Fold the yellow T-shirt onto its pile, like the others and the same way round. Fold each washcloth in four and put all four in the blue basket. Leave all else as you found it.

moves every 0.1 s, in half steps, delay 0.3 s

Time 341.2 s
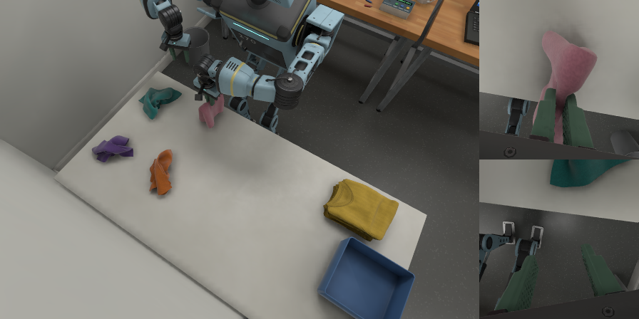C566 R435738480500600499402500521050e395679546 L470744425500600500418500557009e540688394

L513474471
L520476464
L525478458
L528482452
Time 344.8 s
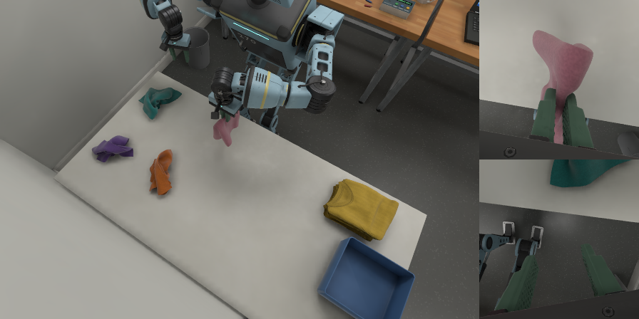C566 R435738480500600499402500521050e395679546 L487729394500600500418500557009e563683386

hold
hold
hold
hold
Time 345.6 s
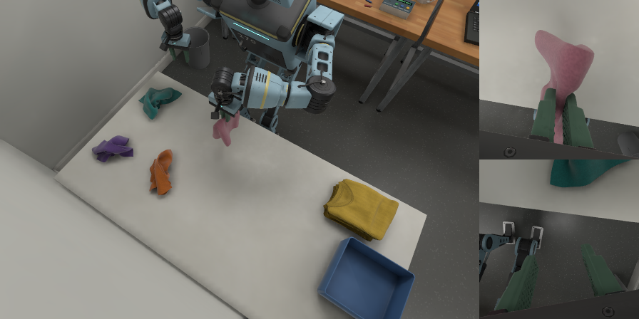C566 R435738480500600499402500521050e395679546 L487729394500600500418500557009e563683386

B503508500
B503510500
B504513500
B505517500
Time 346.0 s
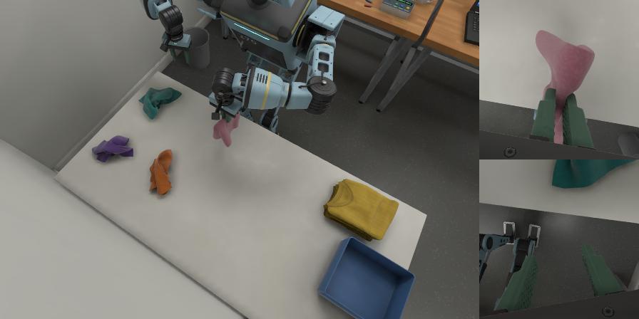C566 R436738478500600499402500521050e395679545 L488729393500600500418500557009e564683385

B506519501
B507521501
B508524500
B509526500
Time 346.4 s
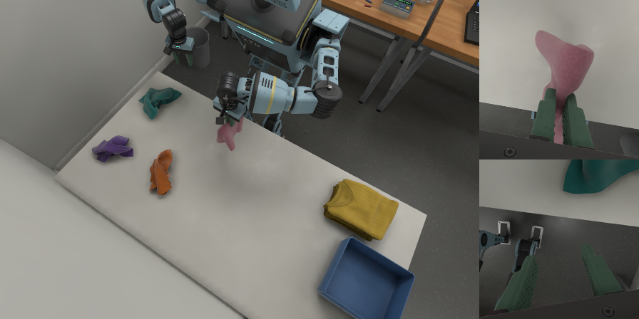C566 R441738473500600499402500521050e399679540 L492729388500600500418500557009e568683380

B509528500
B510530501
B511531501
B511533500
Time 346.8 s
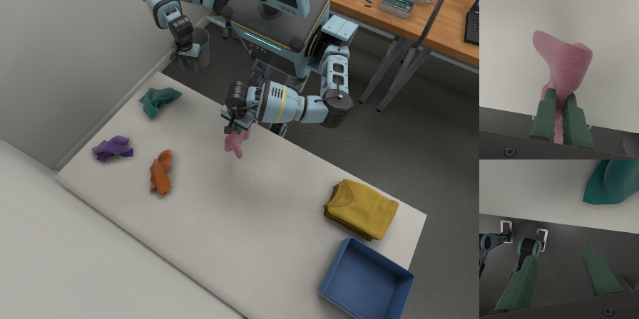C566 R447738464500600499402500521050e406679531 L499729379500600500418500557009e574683372

B511535500
B512536500
B512537501
B512538501
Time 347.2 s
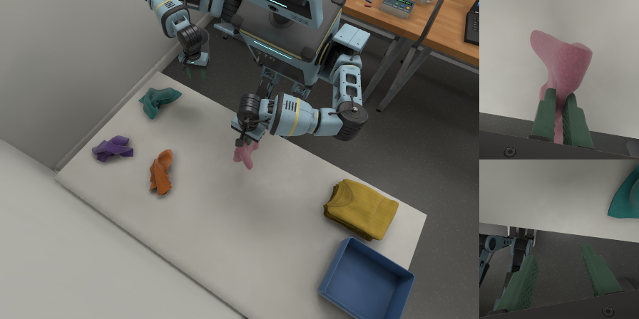C566 R456738452500600499402500521050e414679520 L508729367500600500417500557009e584683360

B513538501
B513539500
B513539500
B513539500
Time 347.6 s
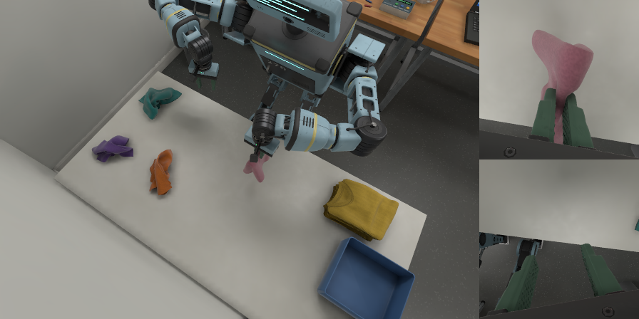C566 R467738438500600499402500521050e425679506 L519729353500600500417500556009e594683347

B513539501
B513539501
B512539501
B512538500
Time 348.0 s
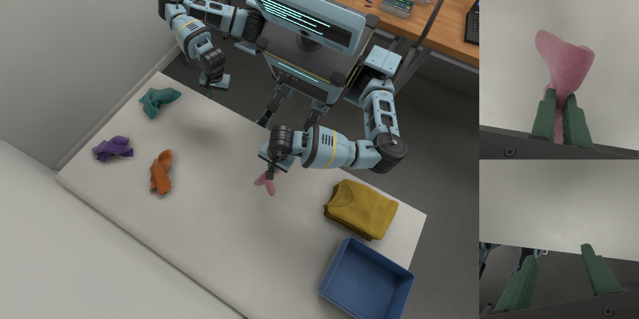C566 R479738424500600499402500521050e436679491 L531729338500600500417500556009e606683333

B512536500
B512535500
B511534501
B511532501
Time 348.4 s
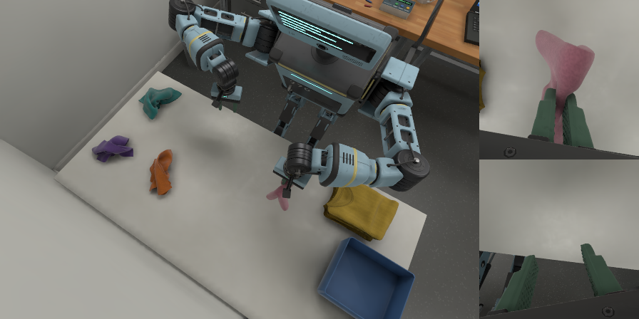C566 R490738410500600499402500521050e447679477 L542729324500600500417500556009e617683319

B510531500
B509529500
B509527500
B508525501
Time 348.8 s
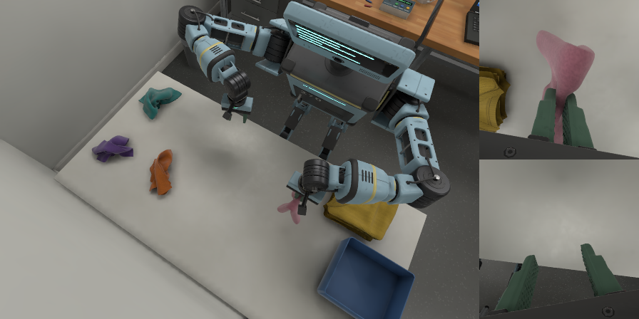C566 R499738397500600499402500520050e457679464 L552729312500600500417500556009e627683306

B507523500
B507520500
B506517500
B505515501
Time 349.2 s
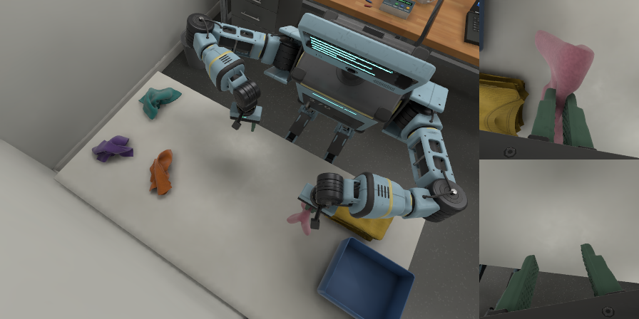C566 R507738387500600500402500520050e465679454 L559729302500600500417500556009e635683296

B504512500
B503510500
B502507500
B501504500
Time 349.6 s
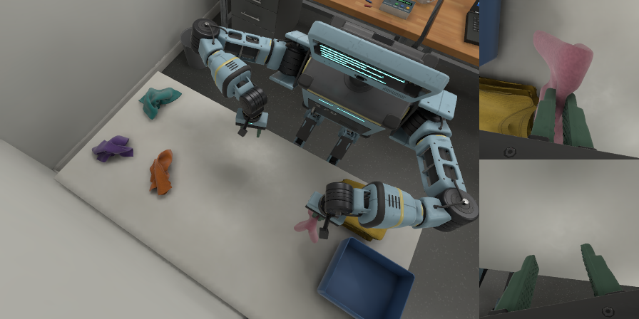C566 R512738381500600499402500520050e470679447 L564729296500600500417500556009e640683290

hold
hold
hold
hold
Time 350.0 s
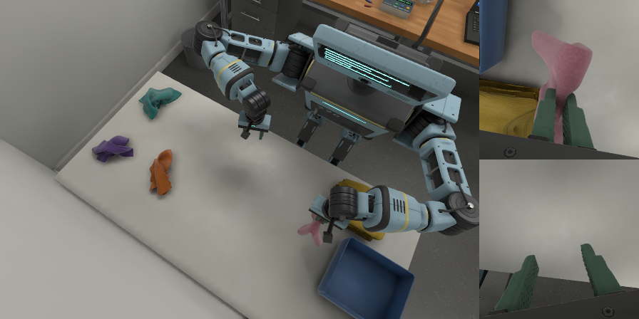C566 R514738379500600499402500520050e472679445 L566729294500600500417500556009e642683287

hold
hold
hold
hold
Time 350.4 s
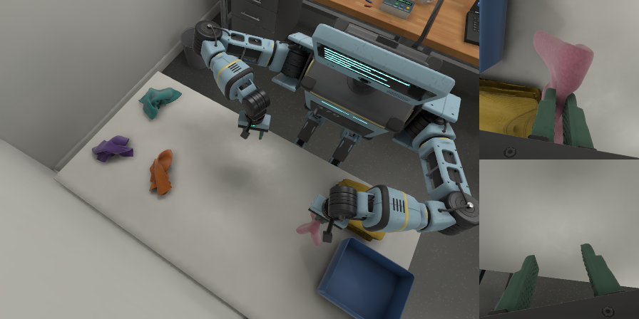C566 R513738379500600499402500520050e472679445 L566729294500600500417500556009e642683287

hold
hold
hold
hold
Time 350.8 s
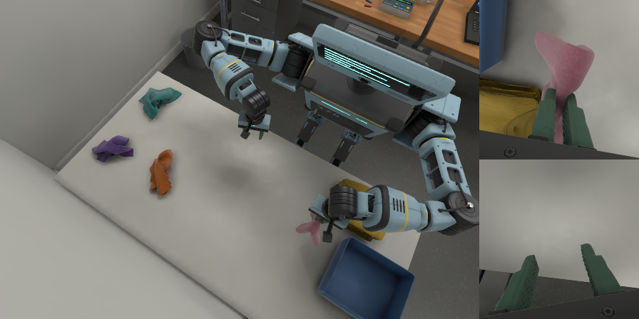C566 R513738379500600499402500520050e472679445 L566729294500600500417500556009e642683287

hold
hold
hold
hold
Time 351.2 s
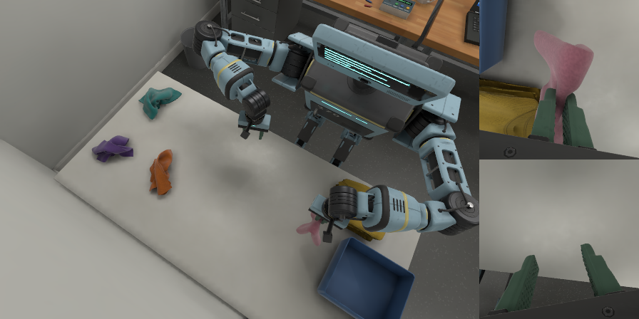C566 R514738379500600499402500520050e472679445 L566729294500600500417500556009e642683287

hold
hold
hold
hold
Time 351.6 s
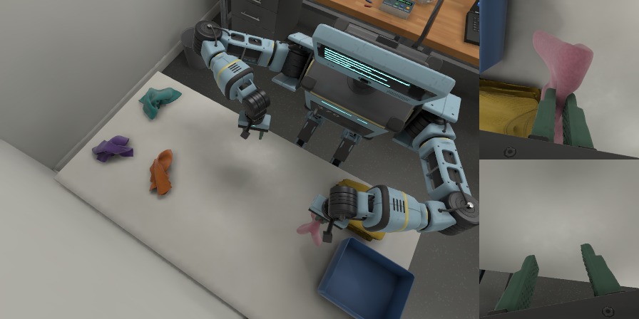C566 R514738379500600499402500520050e472679445 L566729294500600500417500556009e642683287

hold
hold
hold
hold
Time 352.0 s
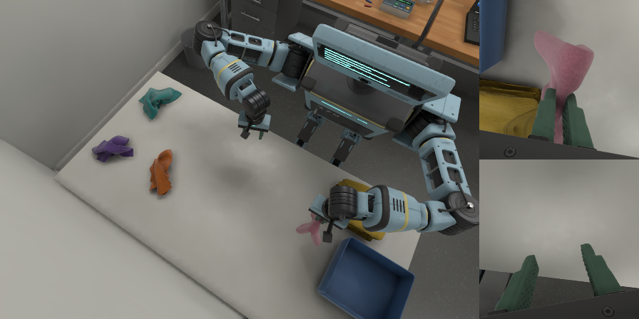C566 R514738379500600499402500520050e472679445 L566729294500600500417500556009e642683287

hold
hold
hold
hold
L498502487501500501509
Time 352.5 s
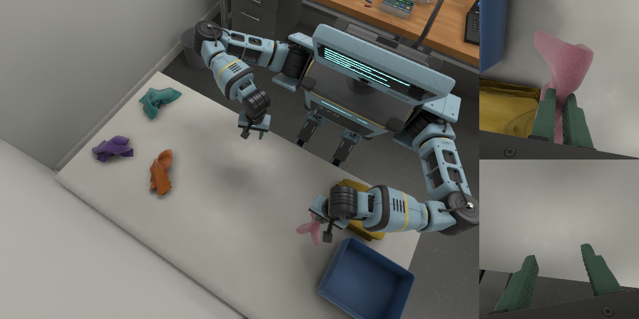C566 R514738379500600499402500520050e472679445 L566729294500600500417500556009e642683287

L495504473502500504507
L495506468503500506504
L495506468503500506500
L495506468503500506504
L495506468503500506492
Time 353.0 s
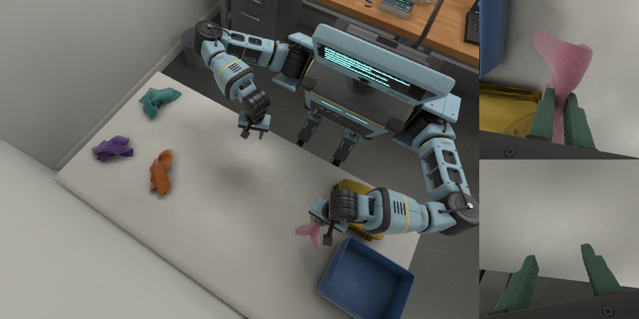C566 R513738379500600499402500520050e472679445 L565729291498600501417498556011e643683287

L497506465504500507500
L500506465504500507496
L503506467503500506500
L502506469503500506500
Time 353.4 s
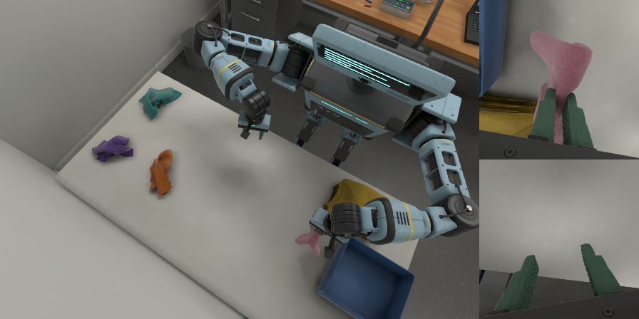C566 R513738379500600499402500520050e472679445 L564731284494600504417493556009e644686286

L505506469504500507500
L509508470504498507500
L512508473504500507500
L515506475504500507500
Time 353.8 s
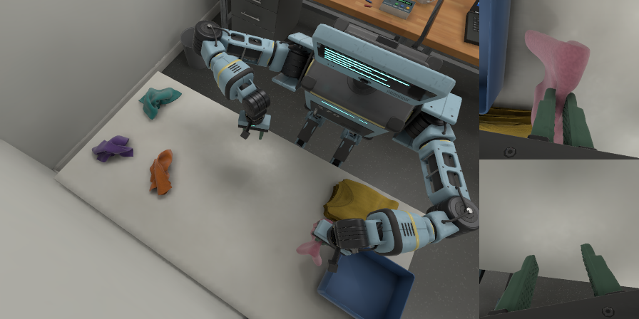C566 R514738379500600499402500520050e472679445 L564732277490599507418488556010e645688286

L519506477504500507500e527504498
L522506479506500508500
L526506481504500507500
L529506481504500507500
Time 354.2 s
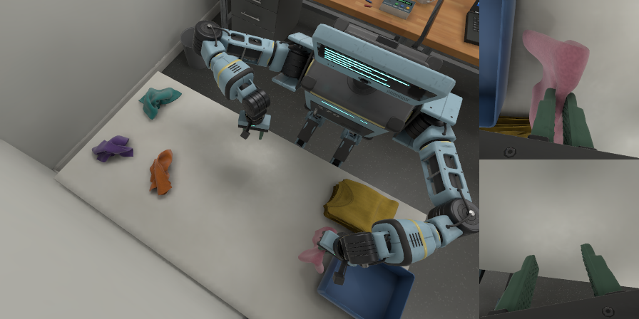C566 R514738379500600499402500520050e472679445 L567734271485598510418482555010e649691285

L530504479504500507500
L530506479504500507500
L532506478504500507500
L535506478504500507500
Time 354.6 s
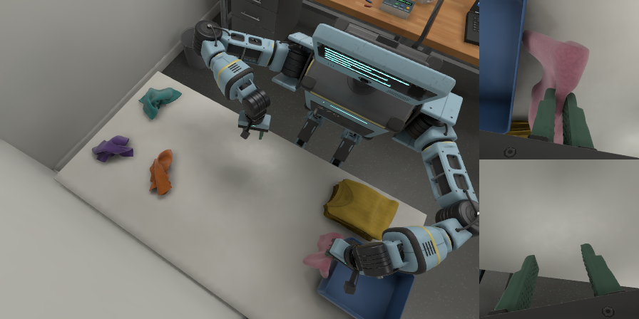C566 R514738379500600499402500520050e472679445 L572735266480597514420476554010e656693284

L533506479504500507500
L532510480504500507500
L530512479504500507500
L529514481e523504502
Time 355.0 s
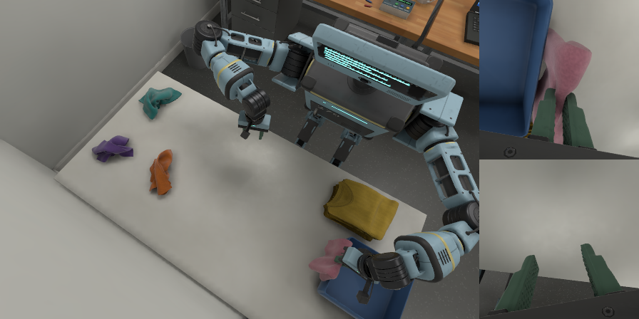C566 R513738379500600499402500520050e472679445 L580736261475595517421470553010e663695284

L529520481503500503500e520504502
L528522482
L528524482501500501500
L523526484
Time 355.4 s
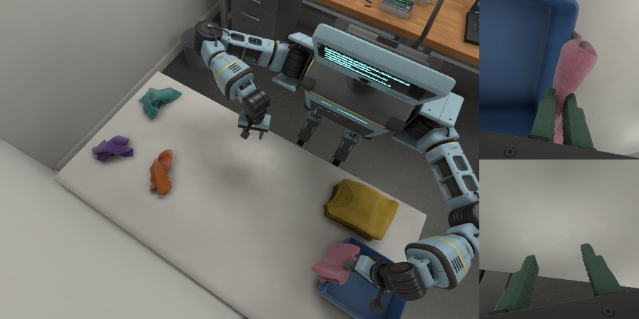C566 R514738379500600499402500520050e472679445 L586739257471594520423465553010e668697285

L522528485
L519530488499498499500
L519532488
L517532488497500497500
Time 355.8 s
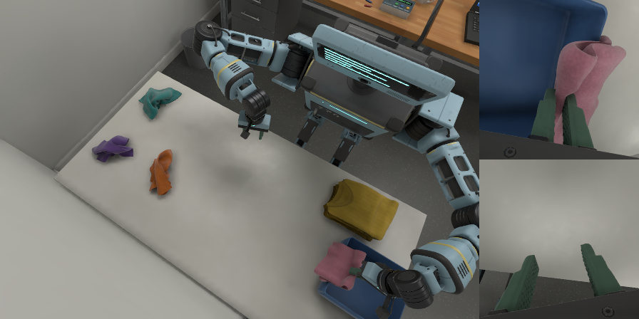C566 R514738379500600499402500520050e472679445 L592744253470593521423463552009e672700285

L517532488
L518530487498500496500
L519530488496500493500
L518528489494500492500
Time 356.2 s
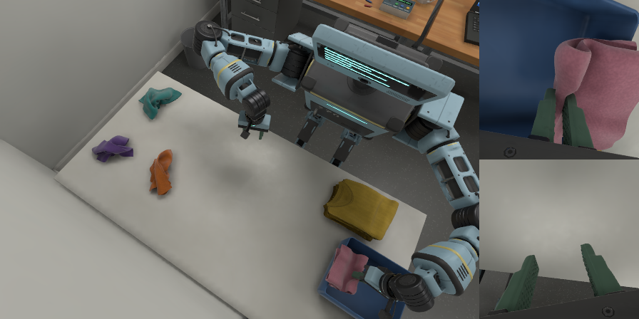C566 R514738379500600499402500520050e472679445 L596751250471594520422465552010e674702286

L519526488494500492500
L519524488496500493500
L521524487494500492500
L521522487493500490500e499498499
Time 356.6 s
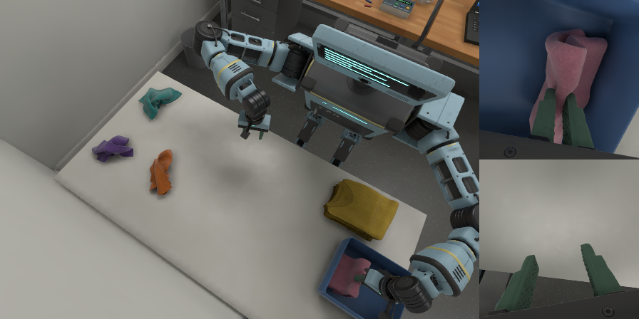C566 R514738379500600499402500520050e472679445 L600758247475595517421470553010e675704286

L521518487492500488500e496494499
L522516485491500486500e496496499
L522516485491500486500e500496500
L521512487491500489500
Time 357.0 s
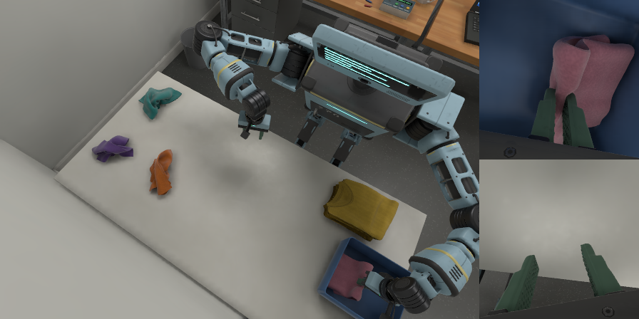C566 R514738379500600499402500520050e472679445 L605763245481597513419477554010e675705286

L514506491494500492500
hold
hold
hold
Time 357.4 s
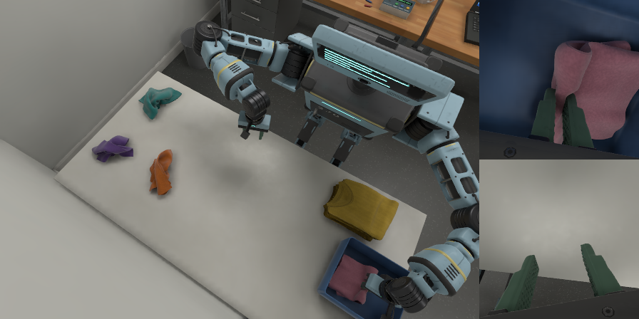C566 R513738379500600500402500520050e472679445 L609766241490599507418488555010e675704286

L501500499499502499510
L504500496497502494524
L510498493494500492500
L514496491494500492507
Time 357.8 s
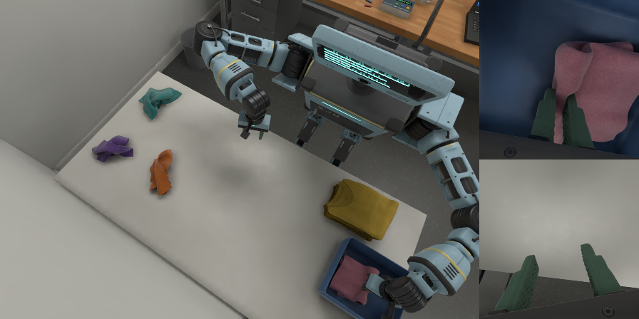C566 R513738379500600499402500520050e472679445 L610766241491599506417490555010e675704286

L514496491496500493500
L514498491496500493500
L517498488497500494500
L521498487
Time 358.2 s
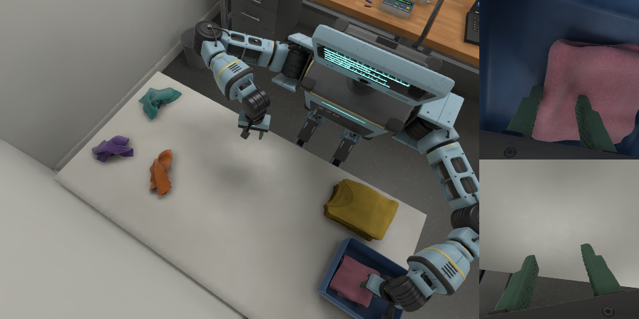C566 R513738379500600499402500520050e472679445 L612766240496600502417496556040e674703286

L522494485
L521490487
L515474490
L510454493
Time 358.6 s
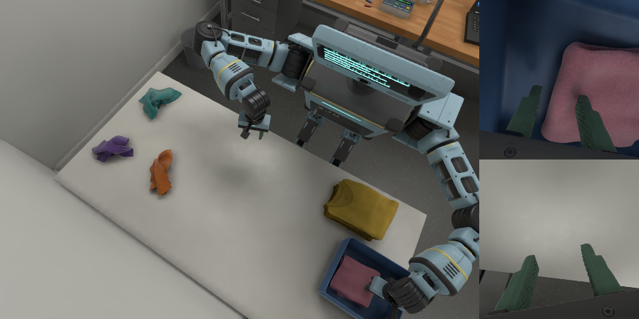C566 R513738379500600499402500520050e472679445 L616766237500600500417500556040e675703286

L500432500
L492422506500500500506e501466501
L488436519e506470503
L488456533500500500509e509478503
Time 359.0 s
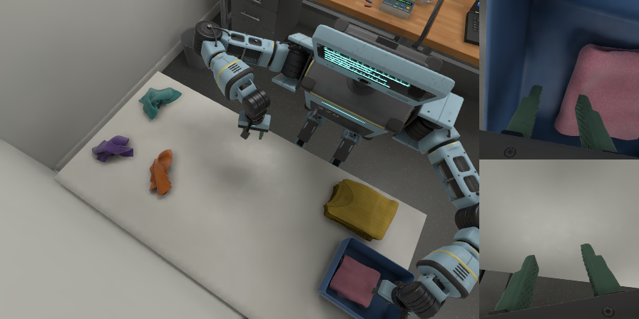C566 R514738379500600499402500520050e472679445 L619760235500600500417500556040e676701286

L487460543
L485456549500500500510
L485454557501500499500
L482446560501500499509
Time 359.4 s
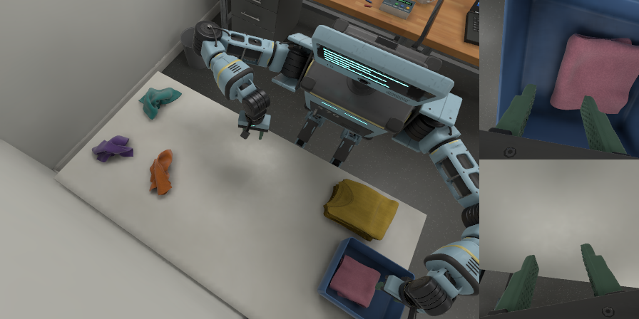C566 R513738379500600499402500520050e472679445 L617746239500600500417500556054e678695287

L482446557
L484452553501500501506
L485460546
L489468536
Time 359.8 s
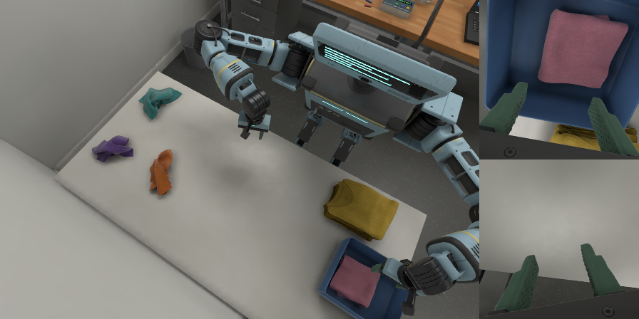C566 R514738379500600499402500520050e472678445 L614735251500600500417500556073e681691288

L494482519
L499494507
hold
hold
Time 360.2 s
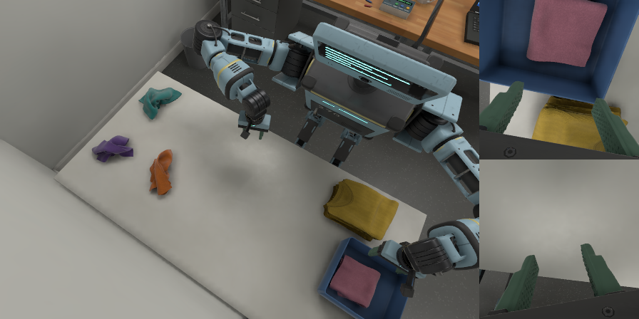C566 R514738379500600499402500520050e472678445 L611726261500600500417500556079e681688288

hold
B500499500
B499497500
B499494500
B499492500
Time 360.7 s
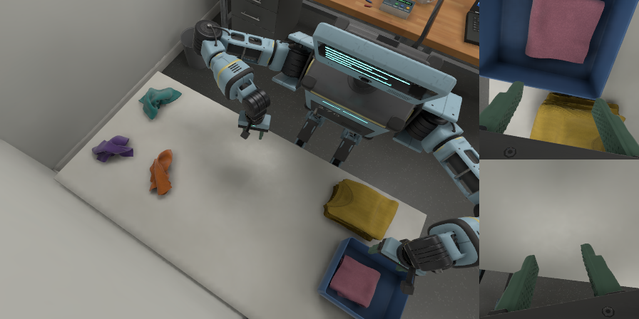C566 R514738379500600499402500520050e472678445 L610725262500600500417499556079e681688288

B498490500
B498488500
B498486500
B497484500
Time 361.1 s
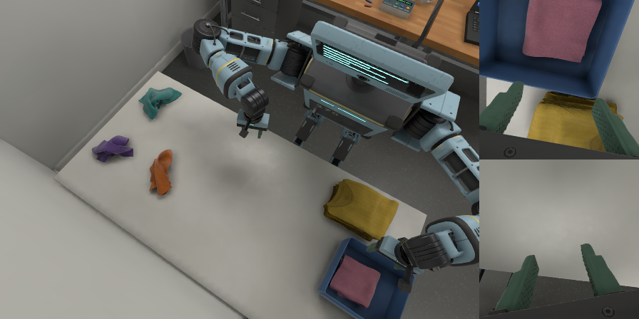C566 R512738381500600499402500520050e470678446 L609725263499600500417499556079e679688290

B496482500
B496480500
B496478500
B496477500
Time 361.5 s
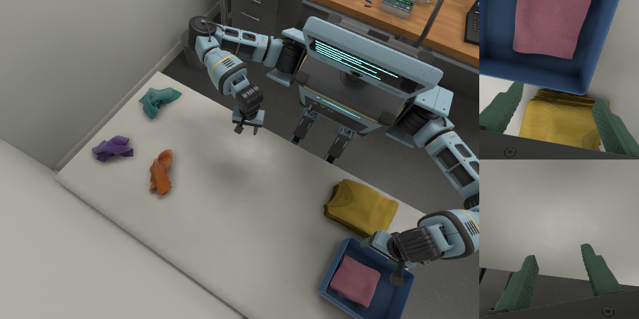C566 R507738385500600499402500520050e466678451 L604726267500600500417499556079e675688294

B496475500
B496473500
B495471500
B494470500
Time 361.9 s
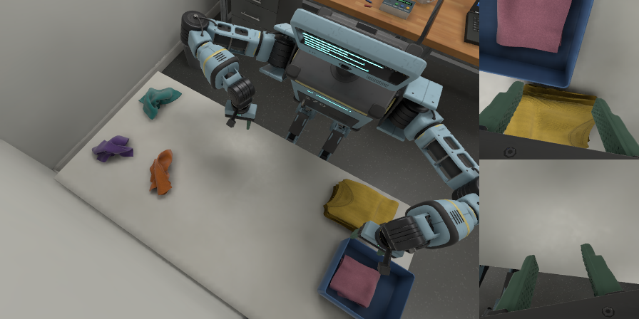C566 R501738392500600499402500520050e459678457 L597726274500600500417499556079e668688301

B494468501
B494467501
B494466500
B494465500
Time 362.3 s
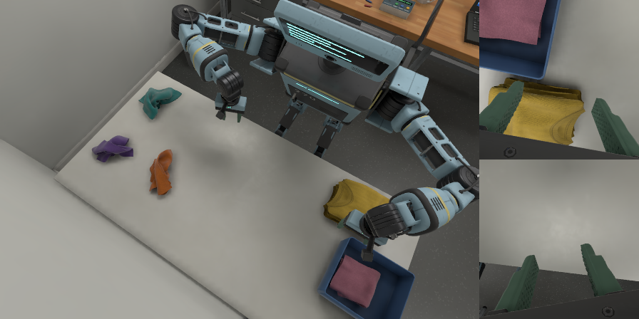C566 R491738400500600499402500520050e450678466 L588726283500600500417499556079e659688309

B494464500
B494463500
B493462500
B493461500
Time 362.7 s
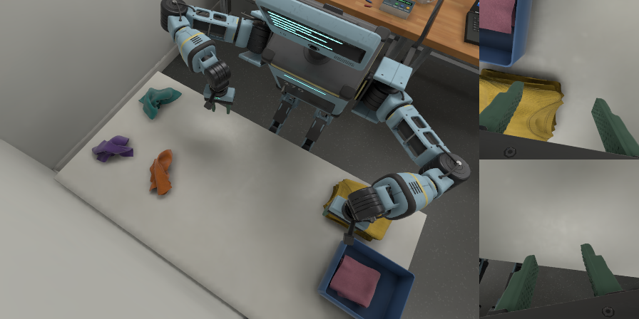C566 R480738411500600499402500520050e439678476 L577726294500600500417499556079e648688320

B493461500
B493461500
B493460500
B493460500
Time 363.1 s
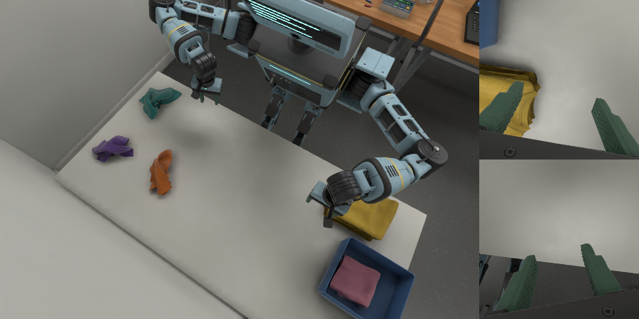C566 R468738422500600499402500520050e426678488 L565726305500600500417499556079e636688332

B493460500
B493460500
B493460501
B493461501
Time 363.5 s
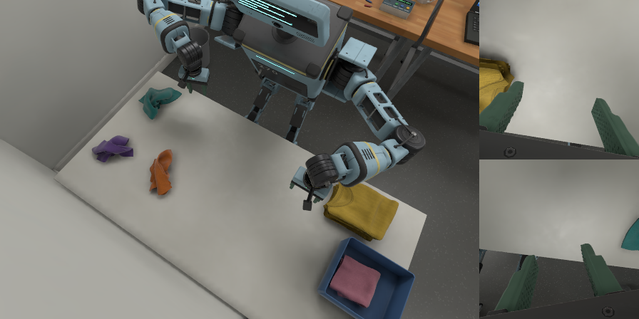C566 R455738435500600499402500520050e413678500 L552726317500600500417499556079e623688344

B493461500
B493461500
B493462500
B494463500
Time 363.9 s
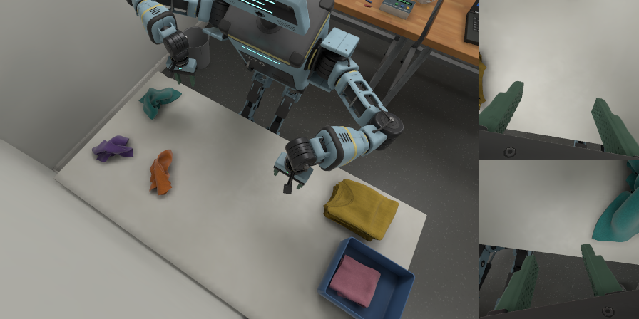C566 R442738447500600499402500520050e400678512 L539725330500600500417499556079e610688356

B494464500
B494465500
B494466500
B494468500
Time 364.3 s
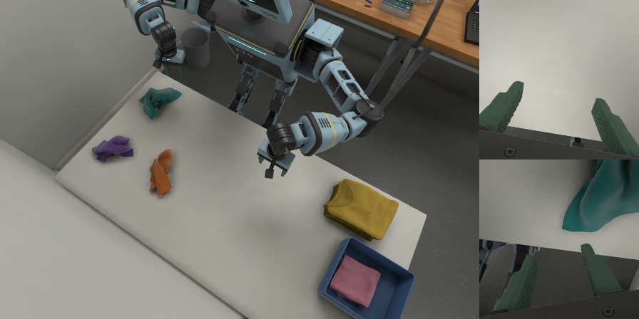C566 R430738459500600499402500520050e388678524 L527725342500600500417499556079e597688368

B494469500
B495470500
B495471500
L499500499 B495473500
